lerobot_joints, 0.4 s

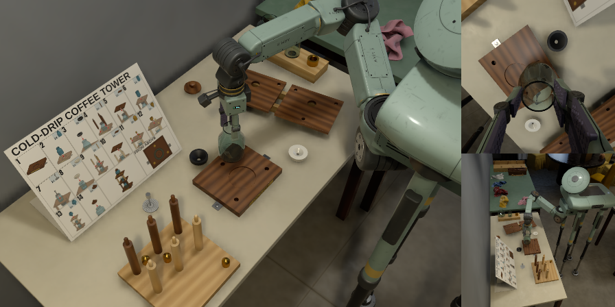R joints 50 109 -78 123 -68 89 17, 596 104 177, 0 0 -100, 84 -54 0, 47. Torso joints 612. Base. Camera 41 770 1156, 40 -48 -78, -76 -65 0
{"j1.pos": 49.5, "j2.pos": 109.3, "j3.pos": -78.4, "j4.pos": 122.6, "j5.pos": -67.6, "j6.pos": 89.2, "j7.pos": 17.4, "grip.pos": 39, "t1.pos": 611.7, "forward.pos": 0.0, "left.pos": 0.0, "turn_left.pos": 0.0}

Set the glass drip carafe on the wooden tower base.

{"j1.pos": 48.4, "j2.pos": 108.5, "j3.pos": -79.4, "j4.pos": 132.8, "j5.pos": -68.8, "j6.pos": 84.9, "j7.pos": 24.8, "grip.pos": 29, "t1.pos": 611.3, "forward.pos": 0.1, "left.pos": 0.0, "turn_left.pos": 0.0}
